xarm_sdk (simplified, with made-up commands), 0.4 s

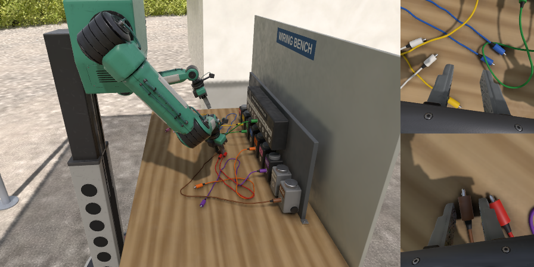R 462 204 15, 29 30 -91, 72 -70 0, 30. L 428 451 176, 42 0 -91, 1 -100 0, 35. Base. Camera 280 -1105 755, 6 90 -44, 100 -7 -2
right.set_servo_cartesian([461.8, 204.3, 15.1, 179.9, -24.6, 45.9])
right.set_gripper_position(235)
left.set_servo_cartesian([427.9, 451.1, 175.5, -179.9, -24.7, 0.3])
left.set_gripper_position(274)
base.move(0.0, 0.0, 0.0)

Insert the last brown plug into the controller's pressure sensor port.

right.set_servo_cartesian([462.6, 204.2, 15.0, 179.5, -24.9, 46.1])
right.set_gripper_position(4)
left.set_servo_cartesian([428.1, 451.1, 175.3, -179.9, -24.7, 0.3])
base.move(0.0, 0.1, 0.0)
